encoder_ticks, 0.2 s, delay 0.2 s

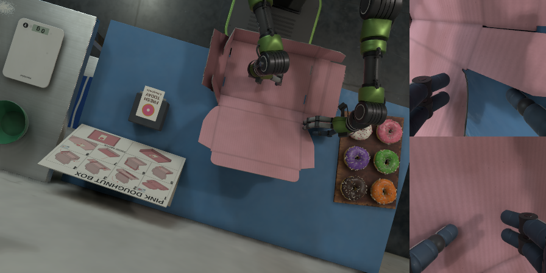R joints -27 9 89 -16 -103 -70, 472 1 30, -3 40 -92, -7 91 40, 48, tips 0 -31 144, 12 34 146, -12 34 147. L joints 12 13 79 11 -75 -98, 610 204 49, 29 -72 -63, 16 68 -71, 63, tips 0 41 146, 12 -39 146, -12 -39 146. Torso joints 679. Base. Camera 793 -157 1377, -3 -1 -100, -28 96 0
1744,2149,3056,1869,874,1247,48,0,-31,144,12,34,146,-12,34,147,2184,2196,2950,2169,1190,931,63,0,41,146,12,-39,146,-12,-39,146,679,0,0,2048

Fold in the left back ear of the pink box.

1748,2147,3041,1885,895,1248,66,0,-49,147,12,34,147,-12,34,147,2183,2201,2944,2168,1191,932,63,0,41,146,12,-40,147,-12,-40,147,678,0,0,2048
